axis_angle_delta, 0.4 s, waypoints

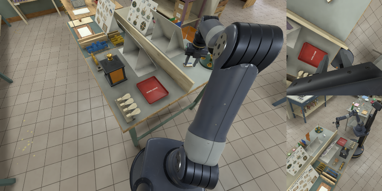R 599 6 1100, 0 1 -100, 2 -100 -1, 40. Base. Camera 9 169 1590, 53 11 -84, 21 -98 0

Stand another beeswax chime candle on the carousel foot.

position: 0.1 -0.1 0.0
base: -9.0 9.3 0.2
